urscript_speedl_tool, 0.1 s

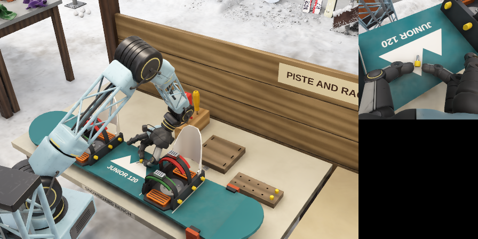R -227 1181 1377, -63 73 -27, -38 2 93, 17, tips 0 -22 156, 30 114 165, 0 18 158, -30 114 165. Base. Camera 1239, -4 58 81, 100 6 0

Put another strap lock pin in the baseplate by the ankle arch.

speedl(in_tool([0.012, -0.002, -0.008, 0.00, 0.00, 0.00]), a=5)
rq_move(227)
set_thumb([0.000, 0.000, 0.016])
set_index([0.000, 0.143, -0.112])
set_middle([0.000, 0.004, 0.022])
set_ring([0.000, 0.133, -0.102])
set_base([0.000, 0.000, 0.00])
